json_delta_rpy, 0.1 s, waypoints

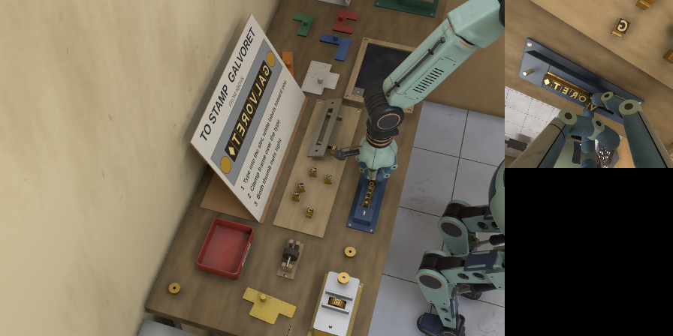R 310 221 51, -4 1 -100, 17 -99 -1, 22, tips 0 28 102, 12 6 147, -13 6 147. Base. Camera 90 1174 1422, 29 -50 -81, -88 -48 -2

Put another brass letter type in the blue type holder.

{"arm": {"position": {"x": -0.8, "y": 1.1, "z": -5.0}, "rotation": {"roll": 0.0, "pitch": -0.4, "yaw": 0.3}, "grip": 0.04, "thumb": {"thumb_x": 0.0, "thumb_y": 0.0, "thumb_z": -0.5}, "index": {"index_x": -7.7, "index_y": -0.7, "index_z": -3.2}, "middle": {"middle_x": 7.3, "middle_y": -0.5, "middle_z": -3.0}}}
